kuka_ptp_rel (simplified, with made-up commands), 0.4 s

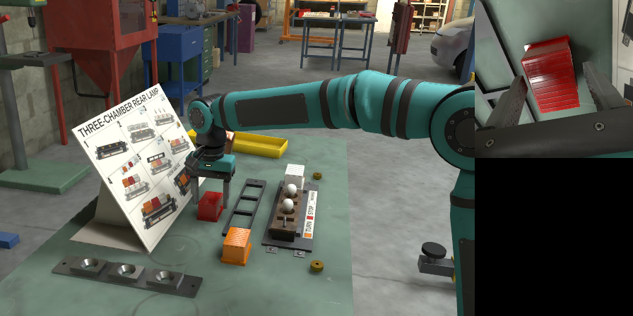R joints 52 9 96 0 74 62, 486 -536 37, 0 0 -100, 92 -40 -1, 66. Camera 604 386 546, -18 -90 -39, -98 18 3

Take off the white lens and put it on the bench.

PTP_REL {A1 1.81, A2 -1.68, A3 -4.44, A4 0.01, A5 6.12, A6 -1.81}
